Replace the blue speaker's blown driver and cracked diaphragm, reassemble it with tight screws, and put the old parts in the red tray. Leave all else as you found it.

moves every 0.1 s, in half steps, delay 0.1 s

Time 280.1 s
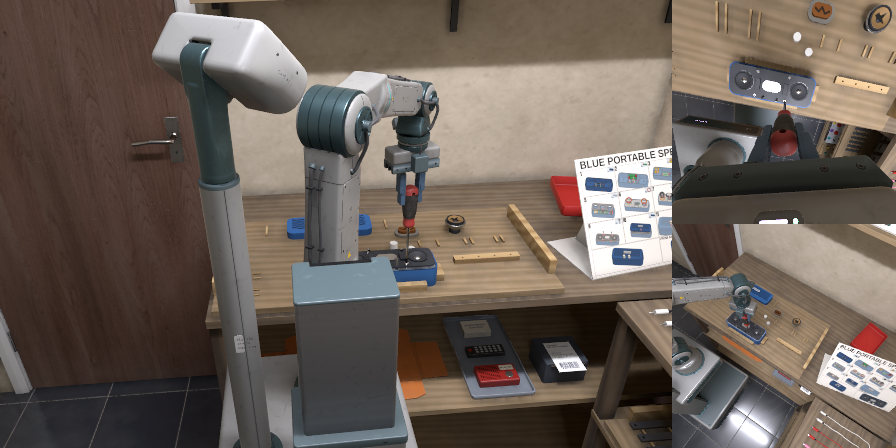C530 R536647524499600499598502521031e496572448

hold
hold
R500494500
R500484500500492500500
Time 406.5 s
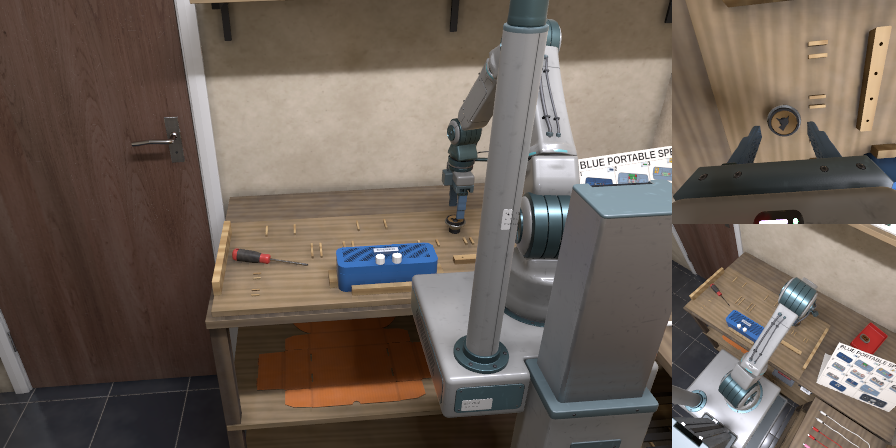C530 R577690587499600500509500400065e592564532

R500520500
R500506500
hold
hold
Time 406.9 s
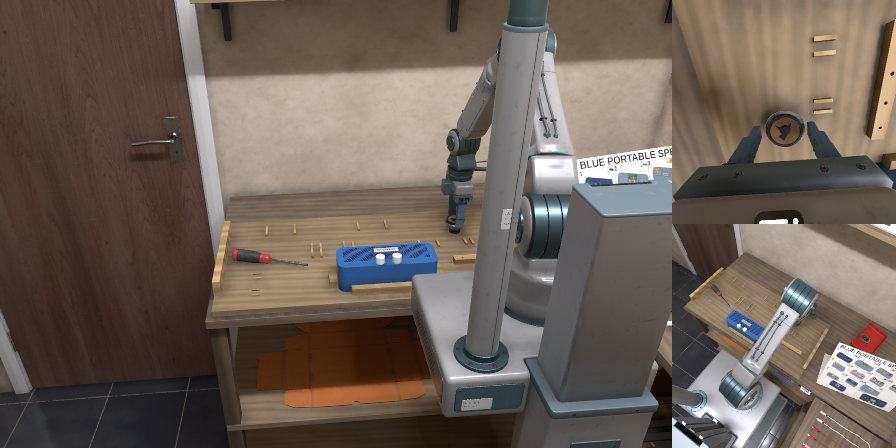C530 R577696587499600500509500400065e592567535

R500500500500500500460
R500500500500500500460
R500500500500500500460
R500500500500500500490
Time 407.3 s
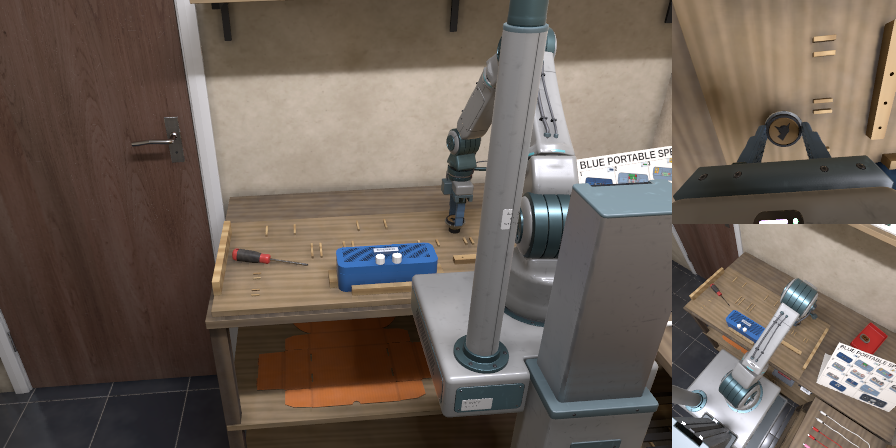C530 R577695587500600500509500400049e592567534

R500500500500500500490
R500500500500500500490
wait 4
R503474502
R513450506501498498500
R540444513501492498500
R565452523501488498500
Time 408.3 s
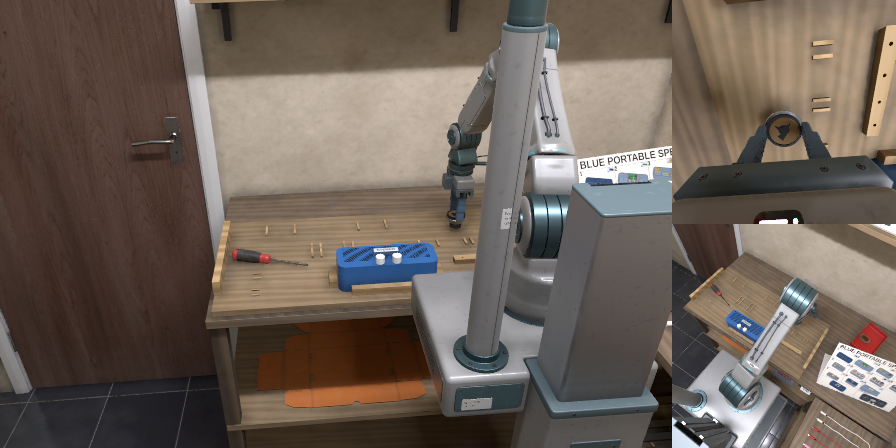C530 R579689588500600501510501401049e594563531

R583464531501484496500
R594472533502482494500
R598480534503482495500e543506498
R600484535505482496500
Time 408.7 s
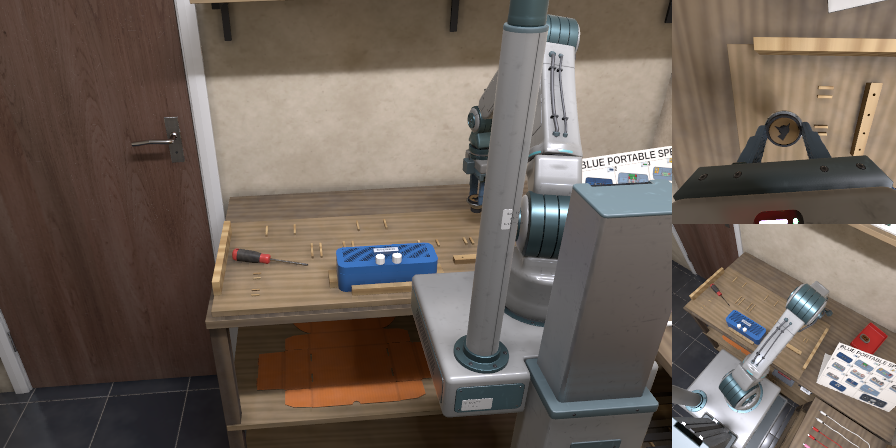C530 R597681595503600502522501403049e604563529

R599488536503480495500
R599490536503480495500
R597494535505480496500
R597496535505480496500
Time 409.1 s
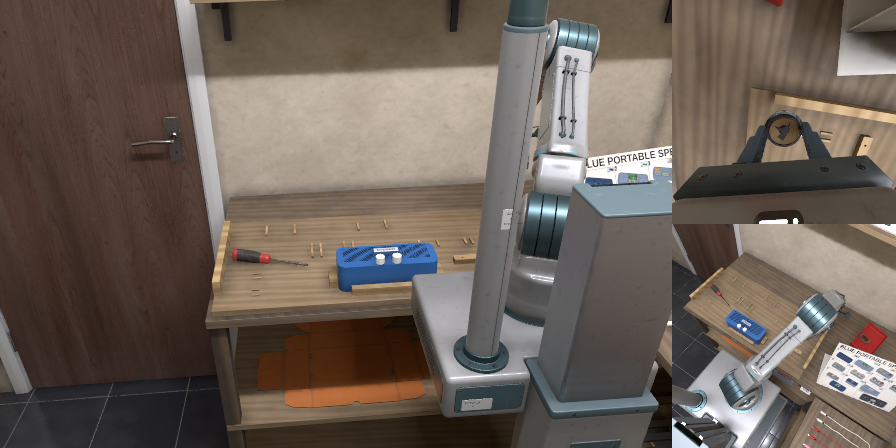C530 R616679602505600504535502406049e612565530

R600498535505482496500
R599498536505482496500
R599498536505480496500
R599500536505480496500
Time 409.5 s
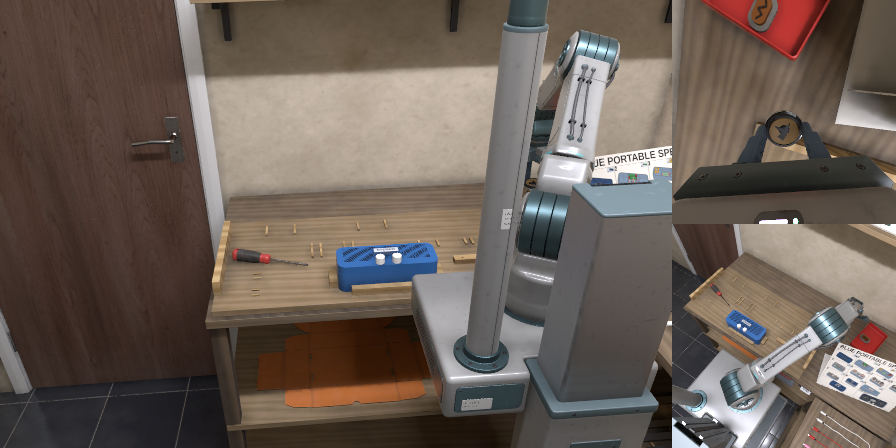C530 R640679610507599509550504414049e626575531

R597504535505482496500
R597506535505482496500
R597508535504484498500
R596510534504488498500
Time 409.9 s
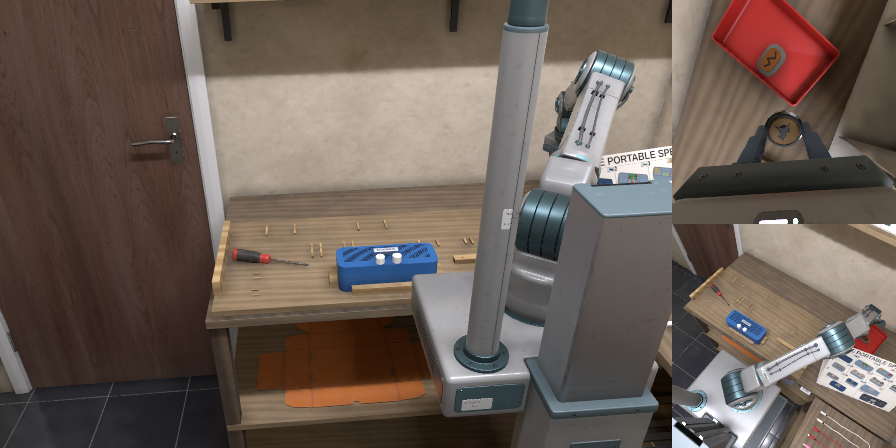C530 R661680618508599513562505422049e637588533

R581516527503492499500
R560520519
R531514512
R511504505
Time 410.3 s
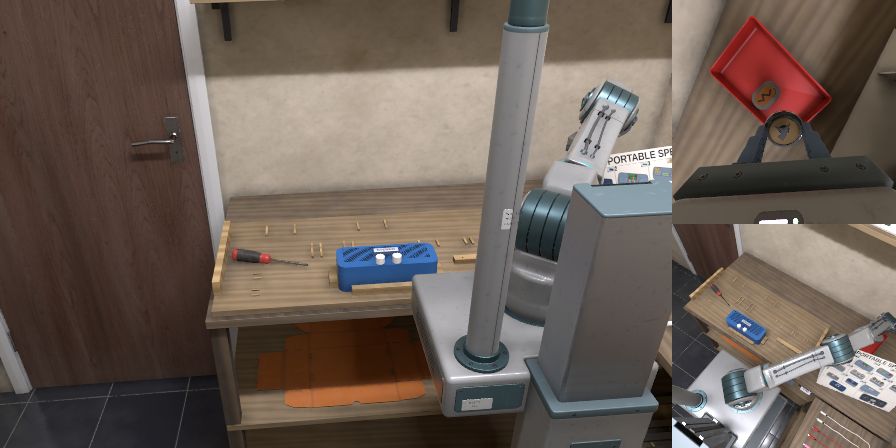C530 R677684624507599514566506425049e641603536

hold
hold
R497524501
R497546501
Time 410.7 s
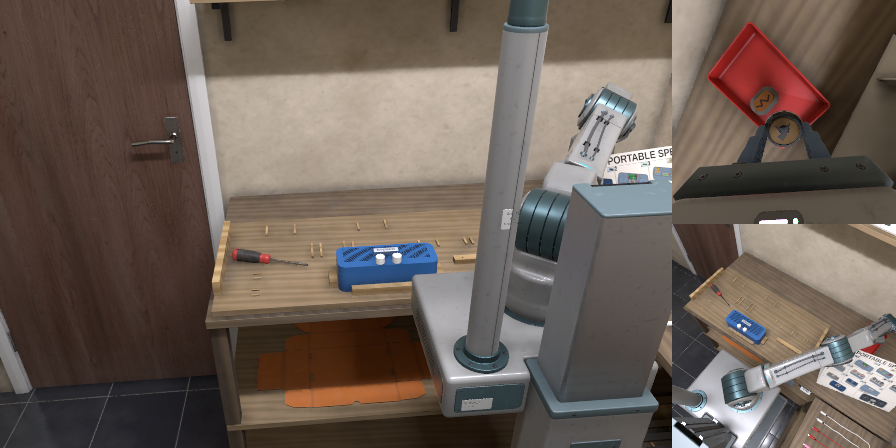C530 R678684624508599515566506425049e641604536

R499548502
R499534502502502501500
R500528500
R500530500
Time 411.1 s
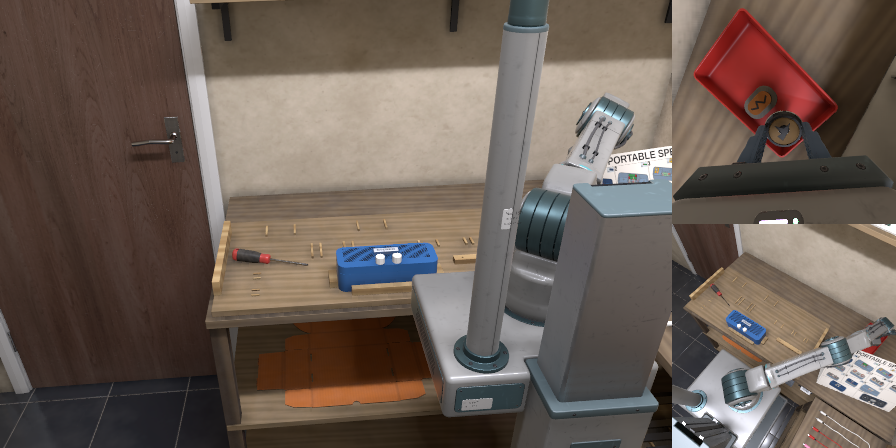C530 R677693624507599515565507424049e641609537

R500532500
R500528500
R500516500
hold
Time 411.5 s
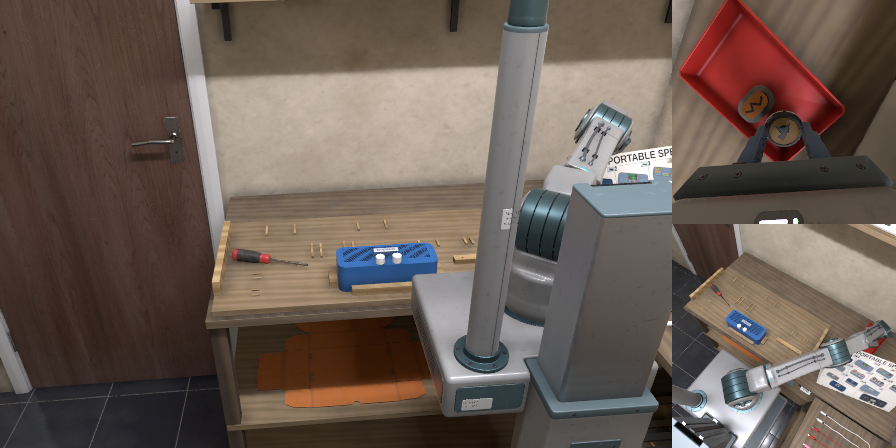C530 R677699624507599515565507424049e641612538

R498504499
hold
hold
R498504499500500500510
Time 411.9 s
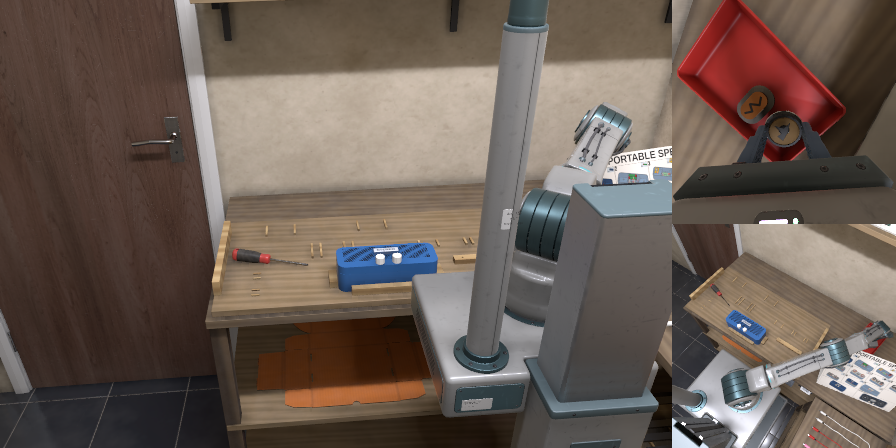C530 R677699624507599515565507425049e641613538

hold
R500502500
hold
hold
